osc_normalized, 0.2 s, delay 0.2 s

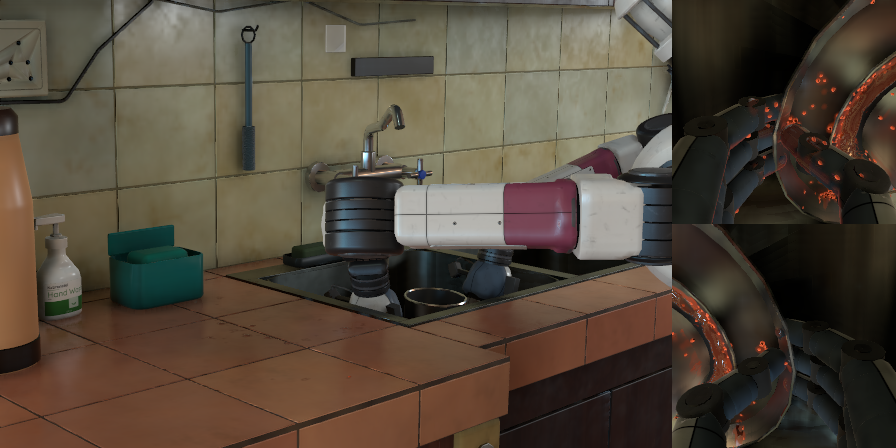R 654 -48 39, 5 21 -98, 1 -98 -21, 0, tips 0 -7 144, 23 4 146, 0 9 146, -23 6 146. L 653 188 39, 5 -21 -98, 0 -98 21, 0, tips 0 7 144, 23 -4 147, 0 -9 147, -23 -4 147. Camera -530 1410 590, 71 -68 -18, -69 -73 1

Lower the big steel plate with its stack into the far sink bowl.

[0.002, 0.001, -0.013, -0.010, -0.013, -0.001, 1.00, 0.000, 0.000, 0.000, 0.000, 0.000, 0.000, 0.000, 0.000, 0.000, 0.000, 0.000, 0.000, -0.006, 0.002, -0.009, -0.001, -0.009, -0.011, 1.00, 0.000, 0.000, 0.000, 0.000, 0.000, 0.000, 0.000, 0.000, 0.000, 0.000, 0.000, 0.000]
